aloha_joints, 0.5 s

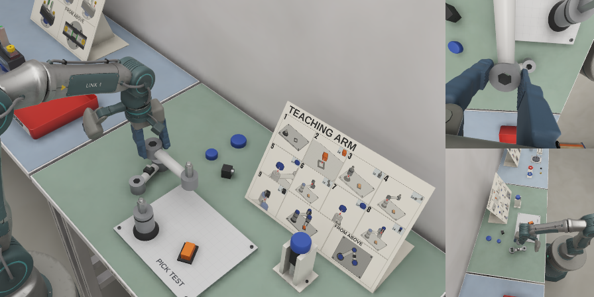R joints -5 7 109 1 64 -73, 476 38 144, 1 1 -100, -97 23 0, 49. Torso joints 17. Base. Camera -37 -832 1134, 48 53 -70, 74 -67 0
[-0.080, 0.122, 1.900, 0.011, 1.109, -1.266, 0.54, 0.017, 0.000, 0.000, 0.000]

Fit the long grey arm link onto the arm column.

[0.147, -0.067, 2.037, 0.012, 1.171, -2.154, 0.43, 0.017, 0.000, 0.000, 0.000]
